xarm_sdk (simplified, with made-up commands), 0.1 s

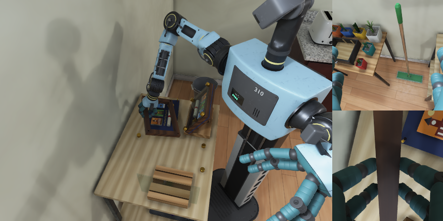R 338 -447 176, 27 -16 -95, -90 32 -31, 19, tips 19 -17 129, 19 18 130, -19 18 130, -19 -17 130. L 415 289 706, 77 -26 -58, -47 -85 -24, 112, tips 19 66 131, 19 -66 131, -19 -66 131, -19 66 131. Base. Camera 635 346 1089, -33 -60 -73, -87 49 -2
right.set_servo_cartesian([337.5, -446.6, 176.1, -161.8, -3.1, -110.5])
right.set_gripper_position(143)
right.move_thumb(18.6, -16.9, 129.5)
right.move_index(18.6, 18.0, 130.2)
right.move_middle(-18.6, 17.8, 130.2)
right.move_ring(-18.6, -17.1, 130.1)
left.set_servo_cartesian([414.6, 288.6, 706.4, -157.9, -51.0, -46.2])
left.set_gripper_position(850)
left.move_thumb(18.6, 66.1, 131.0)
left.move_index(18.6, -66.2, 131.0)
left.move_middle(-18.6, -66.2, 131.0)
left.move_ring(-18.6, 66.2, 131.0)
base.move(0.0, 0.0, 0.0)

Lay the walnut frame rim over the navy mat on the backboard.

right.set_servo_cartesian([299.3, -510.9, 138.1, -173.6, -3.1, -121.5])
right.set_gripper_position(29)
right.move_thumb(18.6, 11.1, 114.5)
right.move_index(18.6, -25.0, 99.1)
right.move_middle(-18.6, -25.2, 99.2)
right.move_ring(-18.6, 25.7, 98.8)
left.set_servo_cartesian([414.4, 288.8, 706.4, -157.9, -51.0, -46.2])
